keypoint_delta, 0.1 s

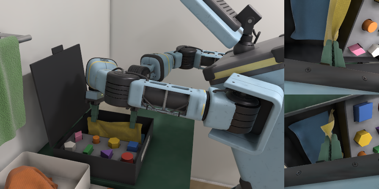R -7 520 877, -6 97 -25, -22 -26 -94, 2. L -169 522 917, -6 97 -25, -21 -26 -94, 2. Base. Camera 629, 2 40 92, 100 -6 0

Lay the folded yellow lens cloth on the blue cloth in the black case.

R500510502502502510500501501 L500510502500501500502502509 B500500500
